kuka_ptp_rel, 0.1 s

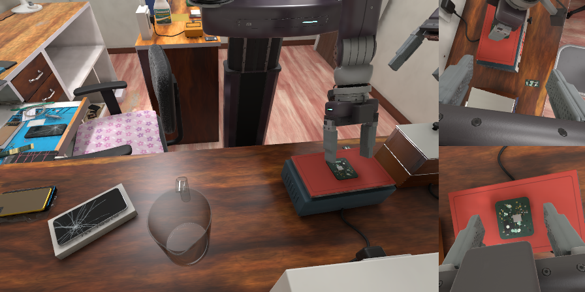R joints -43 60 4 101 61 -23 -25, 473 94 144, 54 3 -84, 7 -100 0, 79. L joints 35 15 28 118 62 45 1, 371 236 295, 29 -56 -78, -96 -11 -27, 94. Torso joints 891. Camera 782 -234 531, -68 6 -73, 10 100 0

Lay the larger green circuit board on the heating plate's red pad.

R: PTP_REL {A1 -1.38, A2 -3.26, A3 0.34, A4 3.29, A5 1.00, A6 -0.47, A7 0.38}
L: PTP_REL {A1 0.00, A2 0.05, A3 -0.01, A4 -0.04, A5 -0.02, A6 0.01, A7 0.03}
